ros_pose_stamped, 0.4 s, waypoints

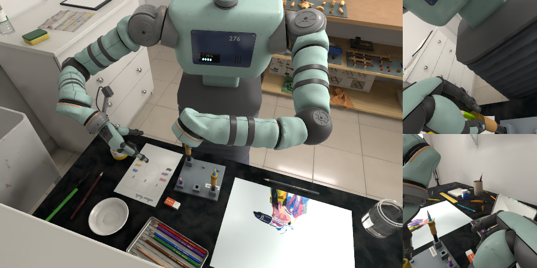R 415 -194 923, -30 71 -64, 92 39 0, 61, tips 13 -11 103, 13 89 104, 5 36 62. L 348 -79 868, 0 0 -100, 91 42 0, 10, tips 14 -28 104, 20 -49 105, 5 -52 105. Base. Camera 815 15 1457, -65 -8 -75, -12 99 0
right_pose: {position: {x: 0.4151, y: -0.1936, z: 0.9228}, orientation: {x: -0.501, y: -0.755, z: -0.233, w: 0.354}}
right_gripper: {position: 0.0611}
right_thumb: {thumb_x: 0.0126, thumb_y: -0.0109, thumb_z: 0.1029}
right_index: {index_x: 0.0132, index_y: 0.0891, index_z: 0.1038}
right_middle: {middle_x: 0.0054, middle_y: 0.0364, middle_z: 0.0622}
left_pose: {position: {x: 0.3477, y: -0.0791, z: 0.8682}, orientation: {x: 0.538, y: 0.843, z: 0.001, w: 0.002}}
left_gripper: {position: 0.0105}
left_thumb: {thumb_x: 0.0137, thumb_y: -0.0277, thumb_z: 0.1042}
left_index: {index_x: 0.0197, index_y: -0.0494, index_z: 0.1052}
left_middle: {middle_x: 0.0051, middle_y: -0.0522, middle_z: 0.1050}
base: {forward: 0.0000, left: 0.0000, turn_left: 0.000}

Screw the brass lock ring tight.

right_pose: {position: {x: 0.4149, y: -0.1938, z: 0.9228}, orientation: {x: -0.501, y: -0.755, z: -0.233, w: 0.354}}
right_gripper: {position: 0.0612}
right_thumb: {thumb_x: 0.0126, thumb_y: -0.0111, thumb_z: 0.1028}
right_index: {index_x: 0.0133, index_y: 0.0890, index_z: 0.1039}
right_middle: {middle_x: 0.0054, middle_y: 0.0365, middle_z: 0.0615}
left_pose: {position: {x: 0.3476, y: -0.0794, z: 0.8686}, orientation: {x: 0.696, y: 0.718, z: -0.002, w: 0.000}}
left_gripper: {position: 0.0123}
left_thumb: {thumb_x: 0.0136, thumb_y: -0.0264, thumb_z: 0.1044}
left_index: {index_x: 0.0199, index_y: -0.0506, index_z: 0.1053}
left_middle: {middle_x: 0.0052, middle_y: -0.0534, middle_z: 0.1051}
base: {forward: -0.0001, left: 0.0000, turn_left: 0.000}
